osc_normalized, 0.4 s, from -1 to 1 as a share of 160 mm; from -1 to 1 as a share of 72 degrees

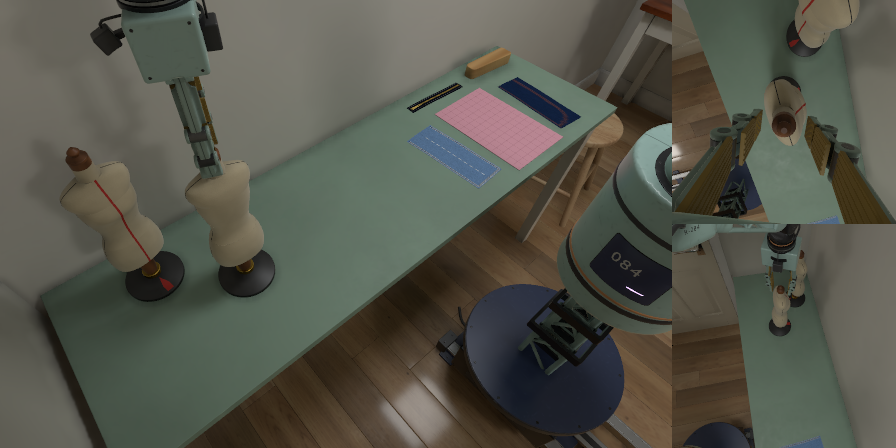R 672 -565 389, 0 0 -100, -41 -91 0, 65. Camera 838 -38 858, -39 -47 -80, -77 64 0

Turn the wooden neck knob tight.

[0.000, 0.000, 0.015, 0.000, 0.000, 0.348, 0.48]
